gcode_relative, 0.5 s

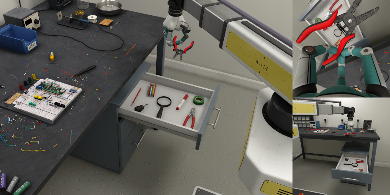R 541 -451 422, 0 -1 -100, 89 45 0, 7, tips 0 -19 132, 6 4 131, -7 5 130. Camera 203 689 1106, 28 -71 -65, -92 -39 2

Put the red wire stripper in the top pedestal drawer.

G91 G1 X-19.3 Y0.5 Z0.1 A0.0 B-0.2 C0.3 S0.0
M100 (index) 0.3 0.5 1.0
M100 (middle) -1.0 -0.4 0.9
